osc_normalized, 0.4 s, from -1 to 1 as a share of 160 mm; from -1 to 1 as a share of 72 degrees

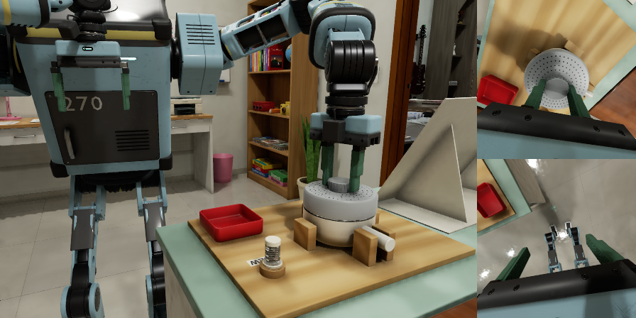R 299 1 253, 0 0 -100, 0 -100 0, 110. L 528 431 122, 0 0 -100, 88 48 0, 43. Base. Camera 1043 99 297, -94 26 -22, 27 96 0

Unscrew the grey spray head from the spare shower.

[0.000, 0.000, 0.000, 0.000, 0.000, 0.000, -1.00, 0.000, -0.003, 0.002, -0.002, -0.002, 0.253, 0.01, 0.000, 0.000, 0.000]
